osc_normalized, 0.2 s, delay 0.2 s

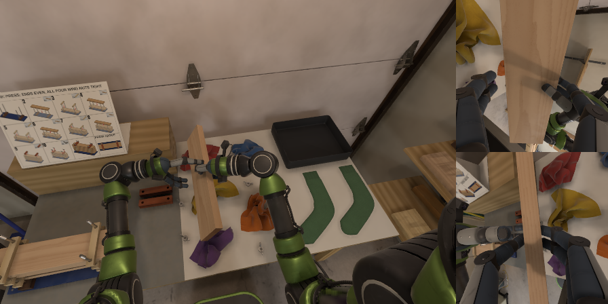R 524 -13 327, 42 45 -79, 0 -87 -50, 17, tips 0 -16 144, 12 18 146, -12 19 146. L 538 37 317, 0 -86 -51, 1 -51 86, 114, tips 0 67 146, 12 -65 146, -12 -65 147. Base. Camera 108 -13 977, 60 -11 -79, -18 -98 0

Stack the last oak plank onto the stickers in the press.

[0.000, 0.000, 0.000, 0.000, 0.000, 0.000, 0.96, 0.000, 0.000, 0.000, 0.000, 0.000, 0.000, 0.000, 0.000, 0.000, -0.003, -0.047, -0.028, 0.000, 0.000, 0.000, -0.81, 0.000, 0.000, 0.000, 0.000, 0.000, 0.000, 0.000, 0.000, 0.000, 0.000, 0.000, 0.000]
